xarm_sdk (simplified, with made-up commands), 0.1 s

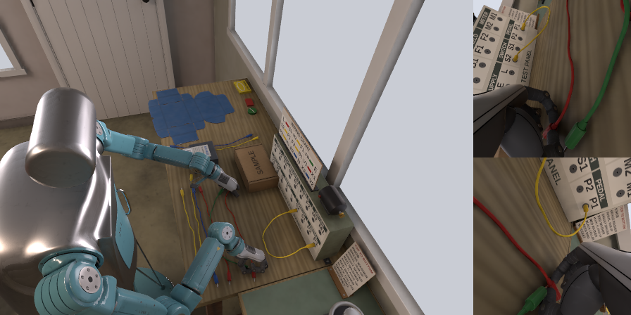R 522 -163 758, -6 -42 -91, 98 -21 3, 1, tips 17 35 105, 18 58 107, 7 43 70. L 552 210 760, 32 28 -90, -72 70 -3, 0, tips 16 -36 105, 25 -55 106, 7 -43 68. Base. Camera 315 -540 1800, 22 65 -73, 96 -29 3
right.set_servo_cartesian([522.4, -162.9, 757.7, 178.2, 24.9, 77.0])
right.set_gripper_position(11)
right.move_thumb(16.7, 34.6, 105.5)
right.move_index(18.4, 58.5, 106.7)
right.move_middle(6.5, 43.3, 69.6)
left.set_servo_cartesian([551.5, 210.2, 760.3, -177.8, 25.1, -133.3])
left.set_gripper_position(0)
left.move_thumb(15.5, -36.2, 105.0)
left.move_index(25.5, -55.3, 105.7)
left.move_middle(6.5, -43.3, 68.1)
base.move(0.0, 0.0, 0.0)

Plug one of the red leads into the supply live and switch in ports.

right.set_servo_cartesian([520.8, -163.5, 753.0, 178.8, 25.2, 77.3])
right.set_gripper_position(0)
right.move_thumb(19.7, 49.4, 98.3)
right.move_index(21.4, 44.4, 99.4)
right.move_middle(6.5, 43.2, 68.5)
left.set_servo_cartesian([548.4, 210.9, 753.0, -179.0, 25.0, -134.0])
left.set_gripper_position(2)
left.move_thumb(19.4, -49.5, 98.0)
left.move_index(20.7, -45.2, 100.3)
left.move_middle(6.5, -43.3, 65.9)
